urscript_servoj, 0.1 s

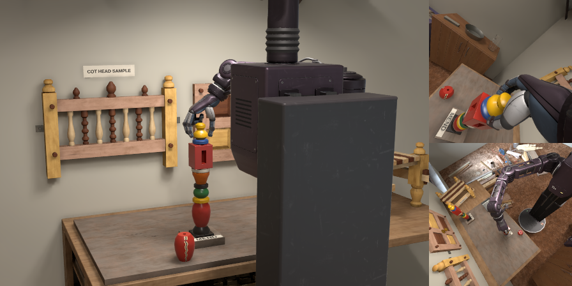R joints 92 29 -90 65 115 -64 -43, 596 -62 352, -1 0 -100, 27 96 0, 43, tips 12 12 105, 20 67 105, 5 67 105, -8 34 55, -18 33 50. Torso joints 859. Base. Camera -898 576 631, 89 -41 -19, -42 -91 0
servoj([1.6098, 0.5039, -1.5635, 1.1361, 2.0150, -1.1192, -0.7553])
rq_move(119)
set_thumb([0.012, 0.012, 0.105])
set_index([0.020, 0.067, 0.105])
set_middle([0.005, 0.067, 0.105])
set_ring([-0.008, 0.034, 0.055])
set_little([-0.018, 0.033, 0.050])
set_torso([0.859])
set_base([0.000, 0.000, 0.0000])

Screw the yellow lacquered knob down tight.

servoj([1.5816, 0.4126, -1.4994, 0.9314, 2.1039, -1.3219, -1.1093])
rq_move(114)
set_thumb([0.012, 0.010, 0.104])
set_middle([0.005, 0.068, 0.105])
set_base([0.000, 0.000, -0.0001])
